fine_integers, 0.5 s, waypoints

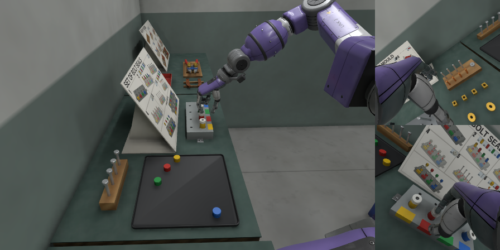R 451 -472 75, 2 0 -100, 100 2 2, 16, tips 15 24 124, 15 67 125, 6 43 74, -10 40 66. L 429 239 232, 0 0 -100, -100 0 0, 96, tips 15 12 123, 21 -106 124, 4 -106 125, -13 -107 122. Base. Camera 528 326 516, 0 -84 -54, -100 1 -1
45094,-47169,7502,21944,22276,239,1614,1525,2390,12447,1546,6678,12485,644,4329,7419,-1004,4035,6571,42852,23876,23231,22218,-22207,18,9600,1508,1201,12308,2107,-10572,12421,399,-10627,12528,-1252,-10684,12157,0,0,0

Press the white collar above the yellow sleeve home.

44922,-42194,8770,21958,22337,200,1773,1535,2378,12447,1541,7103,12599,614,4338,7342,-1007,4052,6505,42976,23799,23252,22221,-22206,-3,9600,1508,1200,12308,2106,-10572,12421,399,-10627,12528,-1252,-10684,12157,-3,-39,-7
